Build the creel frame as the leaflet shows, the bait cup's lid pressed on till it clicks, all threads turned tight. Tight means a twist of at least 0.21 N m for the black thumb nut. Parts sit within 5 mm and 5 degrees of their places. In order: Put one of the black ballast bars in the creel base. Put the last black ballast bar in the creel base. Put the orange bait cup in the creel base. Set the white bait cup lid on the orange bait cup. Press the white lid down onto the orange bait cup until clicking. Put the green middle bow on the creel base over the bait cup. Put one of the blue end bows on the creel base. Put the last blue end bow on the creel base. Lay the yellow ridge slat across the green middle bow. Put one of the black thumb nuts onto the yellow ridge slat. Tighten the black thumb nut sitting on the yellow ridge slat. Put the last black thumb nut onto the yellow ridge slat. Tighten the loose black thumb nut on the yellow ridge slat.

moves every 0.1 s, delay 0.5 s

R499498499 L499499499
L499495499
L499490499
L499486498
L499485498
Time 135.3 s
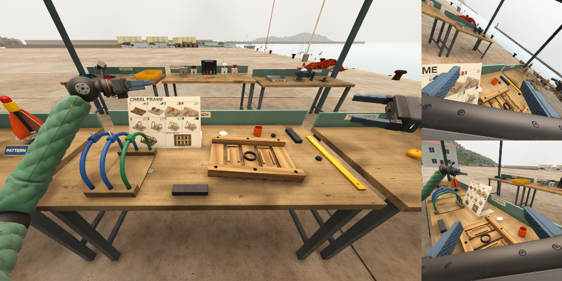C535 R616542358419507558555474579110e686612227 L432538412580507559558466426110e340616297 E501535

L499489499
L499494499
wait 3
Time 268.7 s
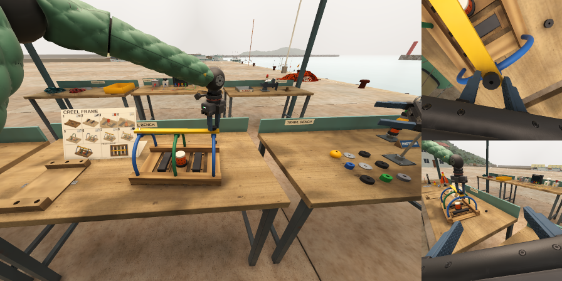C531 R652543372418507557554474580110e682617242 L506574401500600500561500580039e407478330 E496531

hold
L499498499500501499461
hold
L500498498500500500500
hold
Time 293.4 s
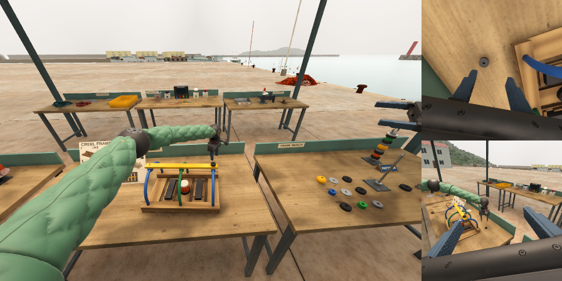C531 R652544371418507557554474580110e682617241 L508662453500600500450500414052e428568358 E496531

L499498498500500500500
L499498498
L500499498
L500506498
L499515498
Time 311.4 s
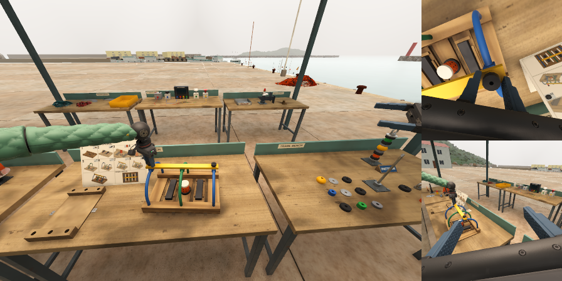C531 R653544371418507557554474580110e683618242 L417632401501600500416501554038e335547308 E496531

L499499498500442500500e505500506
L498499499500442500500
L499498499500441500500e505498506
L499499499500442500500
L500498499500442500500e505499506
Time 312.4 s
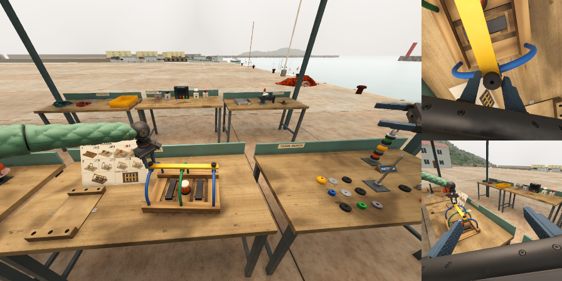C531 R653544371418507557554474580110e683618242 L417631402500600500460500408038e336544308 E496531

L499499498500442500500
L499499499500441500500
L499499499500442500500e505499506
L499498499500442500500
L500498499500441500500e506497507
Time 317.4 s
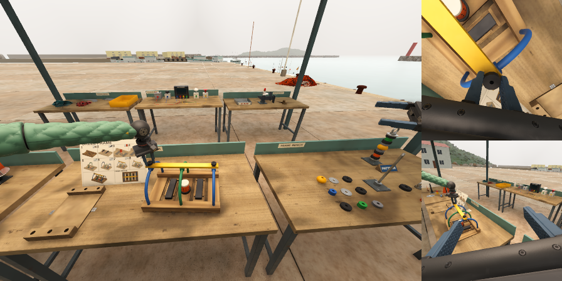C531 R653543372418507557554474580110e683617242 L417630402500600500416500446029e336543308 E496531

L499499499500524500500
hold
hold
hold
L499499499500500500510
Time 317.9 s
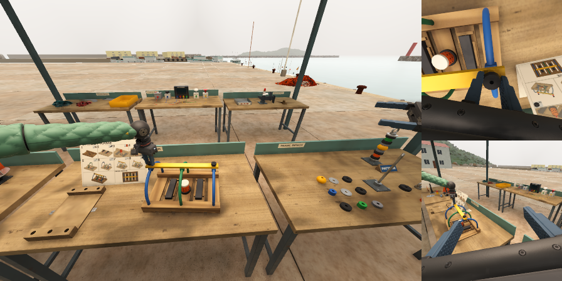C531 R653543371418507557554474580110e683617242 L417630402500600500410500544029e335544308 E496531

L499499499500500500509
hold
hold
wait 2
L500499499500488500500
L500499499500466500500e505498506
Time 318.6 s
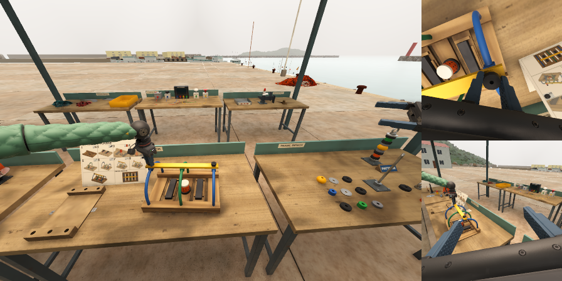C531 R653543371418507557554474580110e683617242 L417630402500600500416500554030e335545308 E496531

L499499499500449500500
L499498499500444500500
L499499498500442499500e504500505
L499499498500441500500
L499498499500442500500
L499498499500442500500e504499505
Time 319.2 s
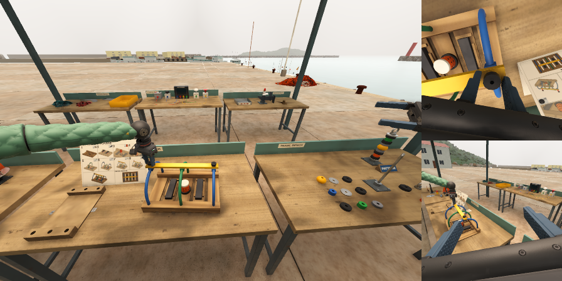C531 R653543371418507557554474580110e683617242 L417630402500600500406500535038e336545308 E496531

L499498499500441500500
L499498499500441500500
L499499499500443500500e504500505
L499499499501441500500
L499498498500443500500e505498506
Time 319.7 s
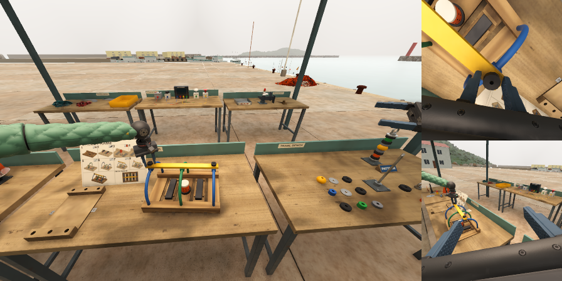C531 R653543371418507557554474580110e683617242 L417630401500600500420500440038e336544308 E496531

L499499498500443500500
L499498499500443500500e505496505
L499499499500441500500
L499498499500442500500
L499498499500442500500e505498506
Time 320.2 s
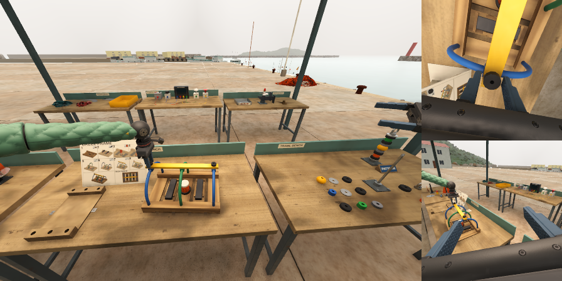C531 R653544371418507557554474580110e683618242 L417631402500600500512500401038e336543308 E496531

L499499499500441500500
L499498499500442500500
L499499498500441500500e505499506
L499498499500442500500
L499498499500443500500
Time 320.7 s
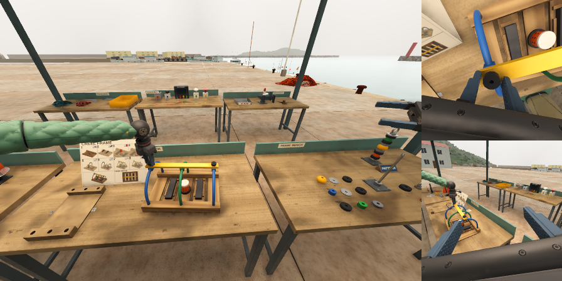C531 R653543371418507557554474580110e683617242 L417630401500600500591500458038e336541308 E496531

L499499499500442500500e506499507
L499499499500441500500
L499498499500442500500e506495506
L499499498500442500500
L499498498500443500500
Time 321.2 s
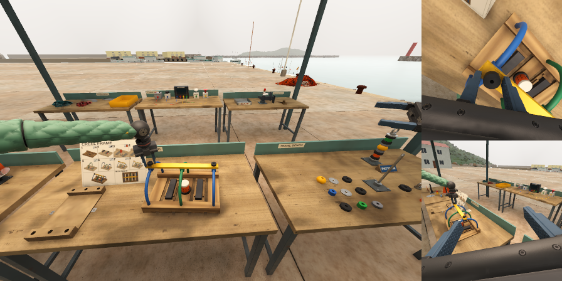C531 R653543371418507557554474580110e683617242 L417630401501600500583500556038e336540309 E496531

L499498499500455500500
L499499499500475500500
hold
hold
L499498499500501500462
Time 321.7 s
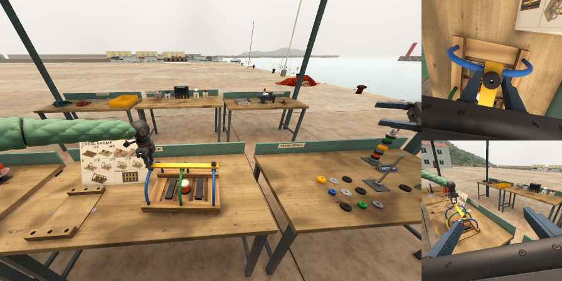C531 R653543371418507557554474580110e683617242 L417630402500600500494500600038e337537309 E496531

hold
hold
hold
L499499499500512499500e505499506
L499499499500534500500
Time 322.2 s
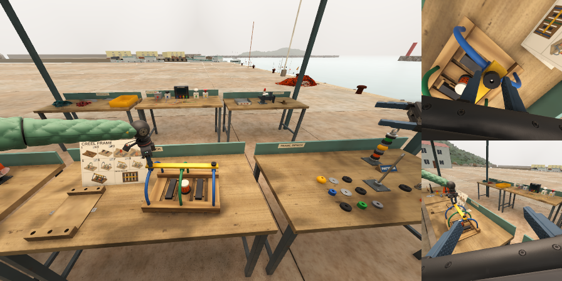C531 R653543371418507557554474580110e683617242 L417630401500600500454500589038e337537309 E496531

L499499499500551500500
L499499498500557500500e502507504
L499499499500558499500
L499499499500558500500e503505505
L499499499500558500500
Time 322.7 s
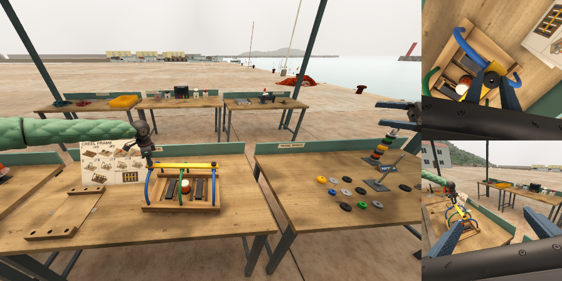C531 R653543371418507557554474580110e683617242 L417630402500600500459500591029e337537309 E496531

L499499499500558500500e504503505
L499499499500559499500
L499499499500558499500
L499499499500557500500e503504505
L499499499501558500500
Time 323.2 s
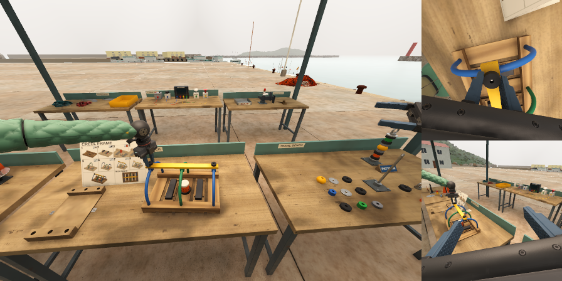C531 R653544371418507557554474580110e683618242 L417630401500600500553500585029e337539309 E496531

L499499499500558499500e504504506
L499499499500559499500
L500499499500558500500e504502505
L500499499501559500500
L500499499500559499500
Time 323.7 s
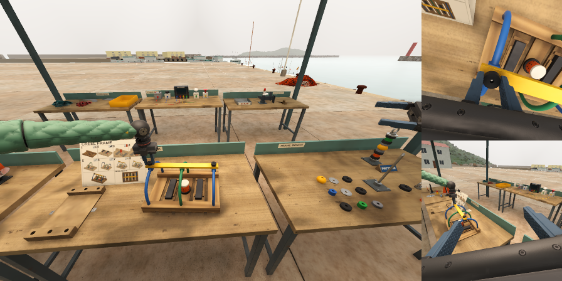C531 R653543371418507557554474580110e683617242 L417630401500600500600500499029e336541309 E496531

L499499499500559499500e503506505
L499499499500557499500
L499499499500558499500e504501505
L499499499500559500500
L500499499500558500500
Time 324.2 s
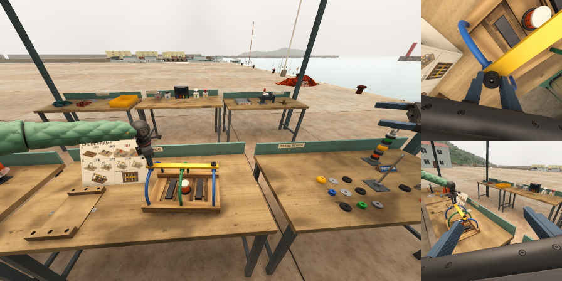C531 R653543371418507557554474580110e683617242 L417630402500600500551500414029e336542309 E496531

L500499499500558500500e503506505
L499499499500558499500
L499499498500559499500e503502504
L499500498500558499500
L499499499500559500500
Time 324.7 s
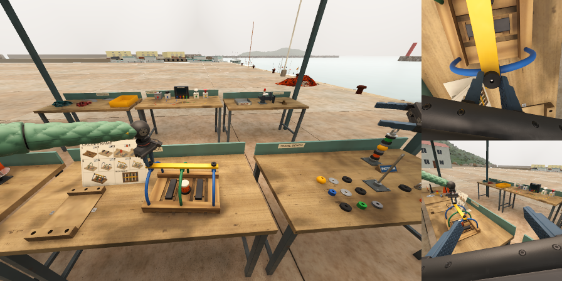C531 R653543371418507557554474580110e683617242 L417630402500600500453500412029e336543309 E496531

L499499499500559500500e503503504
L499499499500546499500
L499499499500525499500
hold
hold
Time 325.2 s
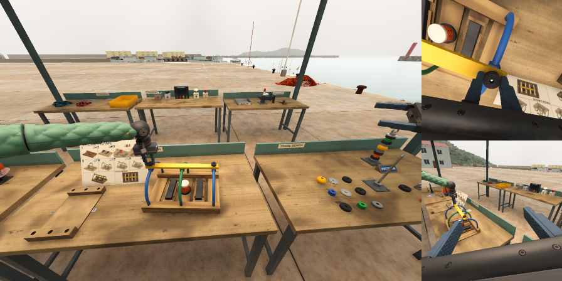C531 R653544371418507557554474580110e683618242 L417630401500600500400500494029e336544308 E496531

hold
L500499499500500500510
L500499499500500500509
hold
hold
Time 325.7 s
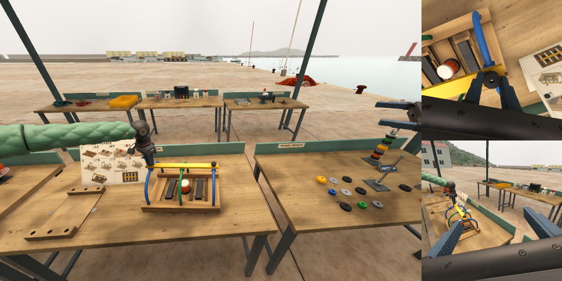C531 R653543371418507557554474580110e683617242 L417630402500600500416500554029e335545308 E496531

L499499498500488499500
L499499498500466500500
L499499499500449500500e504499505
L499499499500442500500
L499498499500442500500e504498505
L499499498500442500500
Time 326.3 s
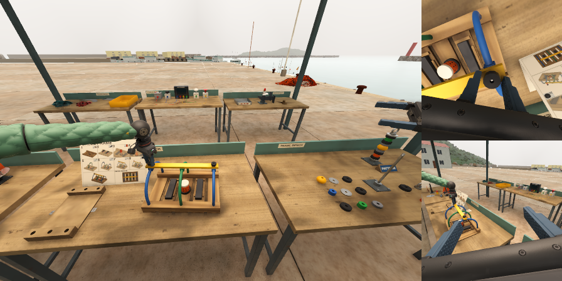C531 R653543371418507557554474580110e683617242 L417630402500600500416500554038e335545308 E496531

L499498499500442500500e505499506
L499500499500442500500
L499499499500442500500e505499506
L499499499500443500500
L499498499500441500500e505498506
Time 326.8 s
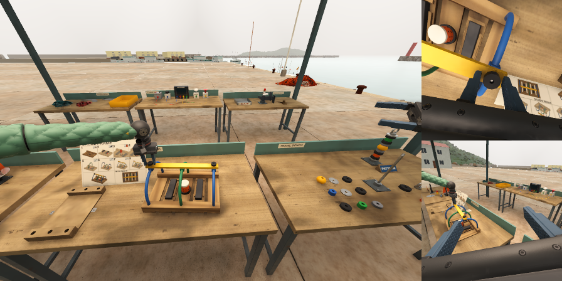C531 R653543371418507557554474580110e683617242 L417630401500600500403500476038e335545308 E496531

L499499499500442500500
L499498499501442500500e505499506
L499499498500443500500
L499498498500442500500e505496505
L499499499500443500500
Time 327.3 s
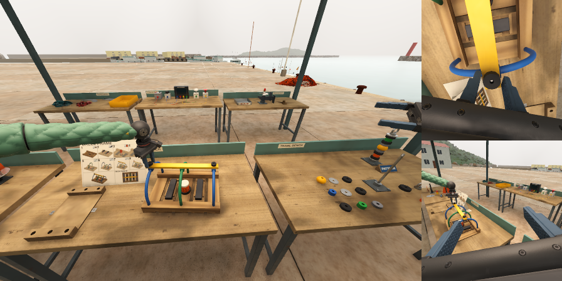C531 R653544371418507557554474580110e683617242 L417630401500600500471500404038e336544308 E496531

L499498499500443500500
L499499499500442500500e505498506
L499499499500441500500
L499498499500441500500
L499499498500443500500e505499506
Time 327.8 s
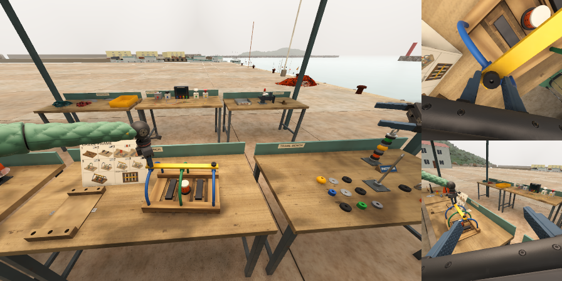C531 R653544371418507557554474580110e683618242 L417630401500600500567500426038e336542308 E496531

L499499499500443500500
L499499499500442500500
L499499499500441500500e505500506
L499499499500441500500
L499498499500442500500e506495506
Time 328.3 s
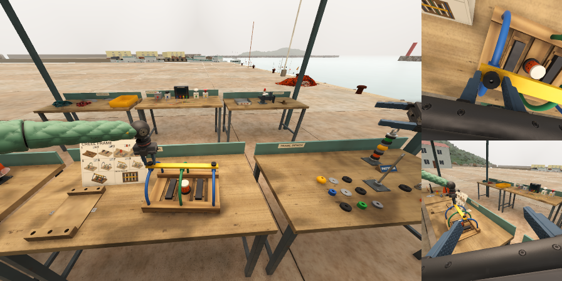C531 R653543371418507557554474580110e683617242 L417630402501600500598499519038e336541309 E496531

L499499498500442500500
L499498499500441500500
L499498499500454500500
L499499499500477500500
hold
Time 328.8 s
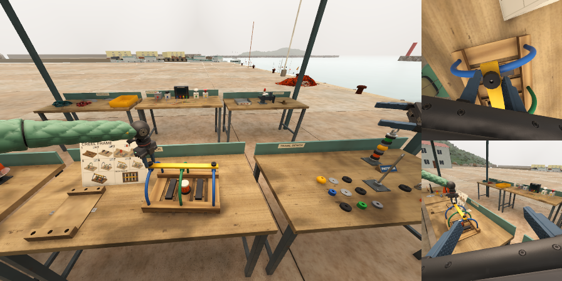C531 R653544371418507557554474580110e683617242 L417630402500600500535500594038e337539309 E496531

hold
L499499499500500500462
hold
hold
hold
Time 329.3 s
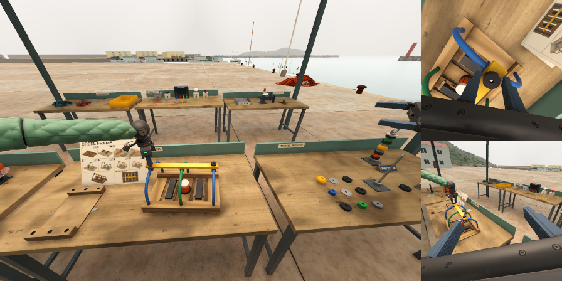C531 R653543371418507557554474580110e683617242 L417630402500600500455500589038e337538309 E496531

L499499499500512500500e504499505
L499499499500533500500
L499499499500550500500
L499499498500555500500e503506505
L499499499500557500500
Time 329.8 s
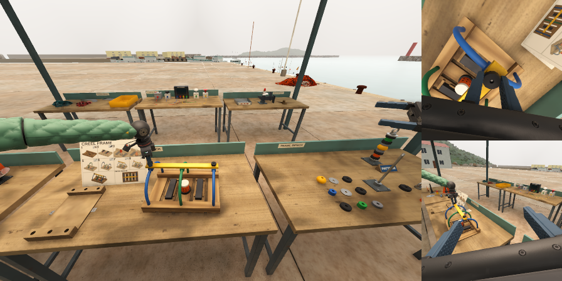C531 R653543371418507557554474580110e683617242 L417630402500600500454500589029e337538309 E496531

L499499499500557500500e504502505
L499499499500557499500
L499499499500556500500
L499499499500557500500e503505505
L499499499500557500500
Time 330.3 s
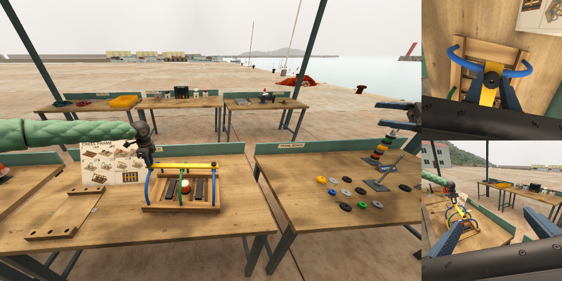C531 R653544371418507557554474580110e683617242 L417630402500600500512500599029e337539309 E496531

L499499499500556499500
L499499499500556499500e503503504
L499499499500556500500
L500499499500556500500
L499499499500557499500e503506505
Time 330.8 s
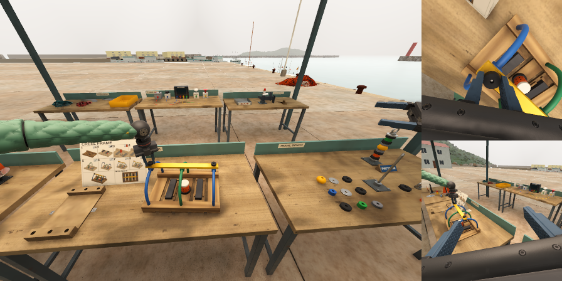C531 R653543371418507557554474580110e683617242 L417630402500600500590500543029e336540309 E496531

L499499499500557499500
L499499499500557499500
L500499498501556500500e503504504
L499499499500557499500
L499499499500556499500e504502505
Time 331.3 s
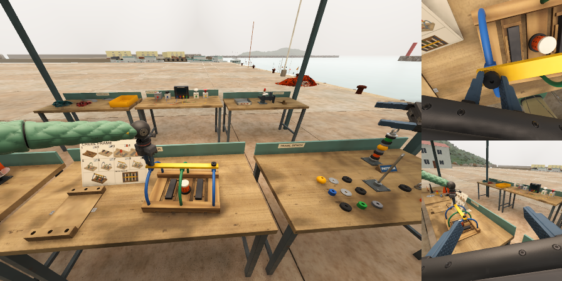C531 R653543371418507557554474580110e683617242 L417630402500600500585500448029e336542309 E496531

L499499499500557499500
L500499499500557500500
L500499499500557500500e504505506
L500499499500557500500
L500499498500545500500
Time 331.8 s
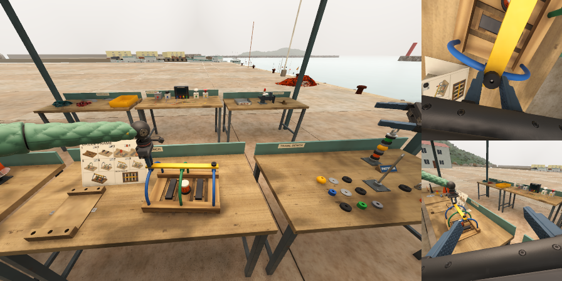C531 R653543371418507557554474580110e683617242 L417630402500600500502500400029e336543309 E496531

L499499498500524500500
hold
L499499499
hold
L499499499500501499513
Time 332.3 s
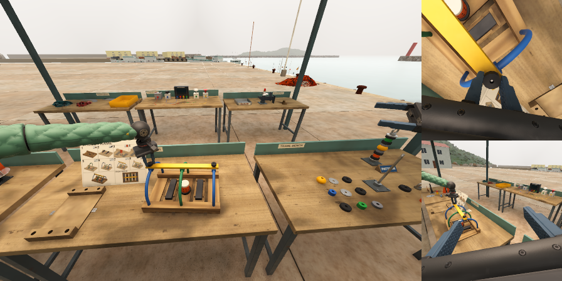C531 R653544371418507557554474580110e683618242 L417631402500600500417500444029e336545308 E496531

hold
hold
hold
hold
hold
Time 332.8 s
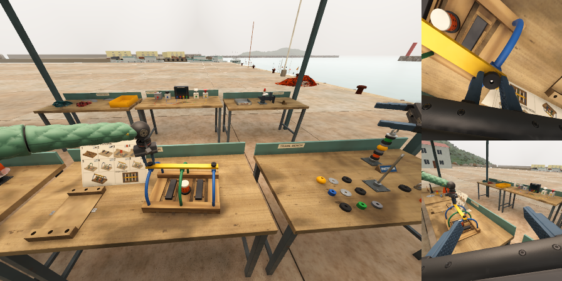C531 R653544371418507557554474580110e683618242 L417631401500600500407500462029e335546308 E496531

L499485499e505493505
L499471499e504485502
L500454499
L500447498
L500446499
L499456499
L498475498
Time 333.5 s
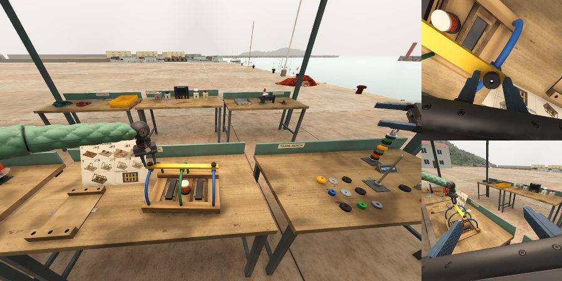C531 R653544371418507557554474580110e683618242 L417630401501600500407500463042e335545308 E496531

L498490499
hold
hold
hold
hold
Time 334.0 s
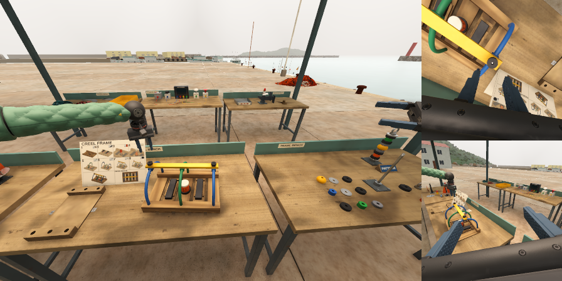C531 R653543371418507557554474580110e683617242 L417605402501600500407501463042e334535305 E496531

hold
hold
hold
hold
hold
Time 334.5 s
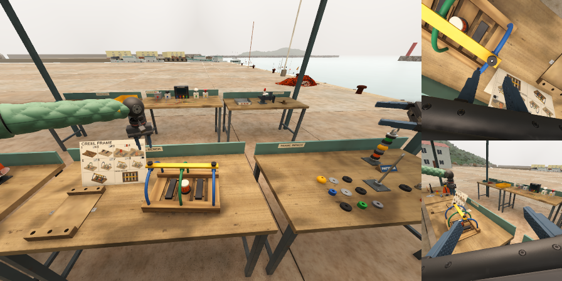C531 R653543371418507557554474580110e683617242 L417603401501600500407500463042e335534305 E496531

hold
hold
hold
hold
hold
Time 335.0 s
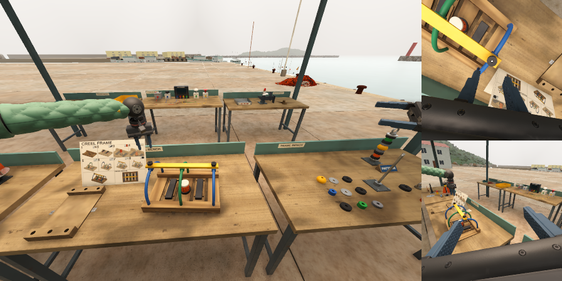C531 R653543371418507557554474580110e683617242 L417603402501600500407500463042e335534305 E496531

done
